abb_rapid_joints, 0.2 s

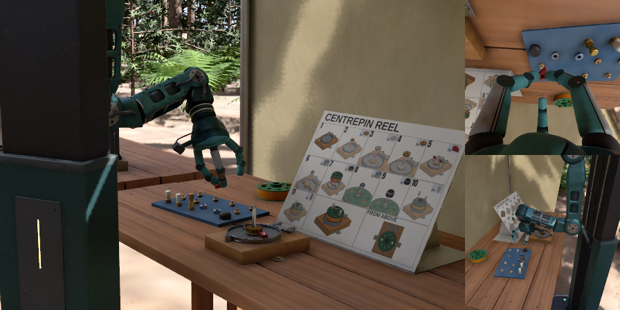R joints 24 -12 120 -40 -111 -66, 280 -173 102, 23 -19 -96, 82 56 9, 40, tips 0 -15 152, 12 7 153, -48 28 152. Torso joints 826. Base. Camera -1225 -934 477, 88 43 -18, 44 -90 1
MoveAbsJ [23.8,-11.7,120.1,-40.4,-111.3,-65.9], vmax, fine, tool0;
g_MoveTo 40.0;
Set_thumb [0.0,-15.1,152.4];
Set_index [12.3,7.1,152.8];
Set_middle [-48.2,27.8,152.4];
Set_torso [826.2];
Set_base [0.0,0.0,0.0];

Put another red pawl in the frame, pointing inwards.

MoveAbsJ [26.5,-15.0,123.6,-39.0,-106.3,-51.8], vmax, fine, tool0;
g_MoveTo 25.1;
Set_thumb [0.0,-11.5,150.6];
Set_index [7.4,3.7,150.5];
Set_middle [-48.2,28.4,152.0];
